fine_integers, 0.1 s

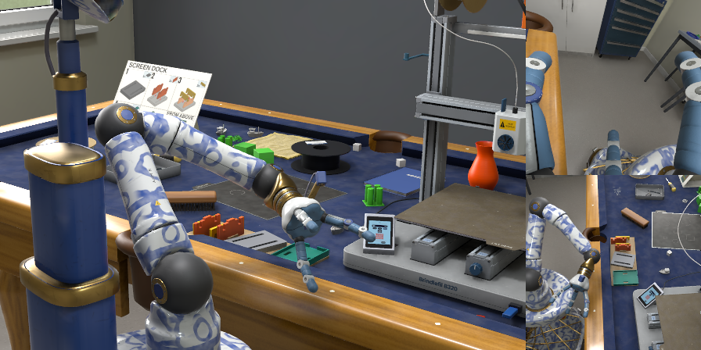R 294 -147 176, -22 -94 -25, -95 27 -17, 142, tips 0 -82 147, 71 41 147, -71 41 147. Base. Camera -801 -1188 794, 63 71 -30, 75 -66 1
29415,-14750,17628,10736,-16417,10445,14210,0,-8183,14668,7070,4079,14674,-7071,4081,14674,0,0,0

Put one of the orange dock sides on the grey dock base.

31050,-15276,18927,10662,-17107,12394,14210,0,-8180,14669,7068,4078,14675,-7067,4079,14675,14,-5,-1
